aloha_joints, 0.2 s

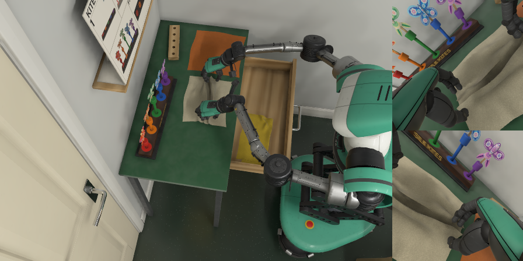R joints 68 52 -47 84 57 -63 18, 668 -322 799, 0 0 -100, 100 9 0, 27, tips 15 25 125, 24 68 126, 6 67 126, -9 40 66, -22 40 59. L joints 98 -4 -91 57 51 -66 64, 656 -130 800, 2 1 -100, -99 12 -2, 38, tips 15 -20 124, 23 -73 125, 6 -73 125, -10 -40 66, -21 -39 59. Torso joints 148. Base. Camera 542 682 2293, 9 -44 -89, -99 -17 -2
[1.715, -0.073, -1.594, 1.002, 0.891, -1.157, 1.111, 0.40, 0.015, -0.020, 0.124, 0.023, -0.073, 0.125, 0.006, -0.073, 0.125, -0.010, -0.040, 0.066, -0.021, -0.039, 0.059, 1.193, 0.915, -0.828, 1.459, 0.989, -1.105, 0.309, 0.29, 0.015, 0.025, 0.125, 0.024, 0.068, 0.126, 0.006, 0.067, 0.126, -0.009, 0.040, 0.066, -0.022, 0.040, 0.059, 0.148, 0.000, 0.000, 0.000]

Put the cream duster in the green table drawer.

[1.715, -0.080, -1.590, 0.986, 0.900, -1.159, 1.097, 0.36, 0.015, -0.022, 0.124, 0.024, -0.073, 0.125, 0.006, -0.073, 0.125, -0.010, -0.041, 0.066, -0.021, -0.039, 0.059, 1.198, 0.907, -0.829, 1.444, 0.988, -1.103, 0.302, 0.21, 0.015, 0.031, 0.123, 0.023, 0.064, 0.125, 0.006, 0.063, 0.124, -0.010, 0.040, 0.065, -0.021, 0.040, 0.059, 0.148, 0.000, 0.000, 0.000]
